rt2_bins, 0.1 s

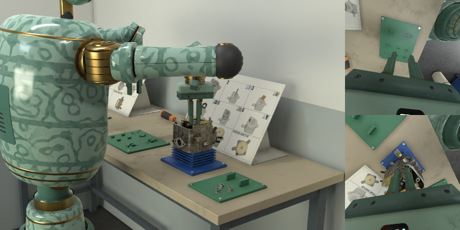R 421 -180 173, 1 0 -100, -90 44 -1, 12. L 394 149 212, 0 1 -100, -100 0 0, 30. Base. Camera -551 -1404 606, 57 78 -26, 81 -58 1

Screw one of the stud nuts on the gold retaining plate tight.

0 128 128 128 128 128 87 255 128 128 128 128 128 128 185 128 128 128
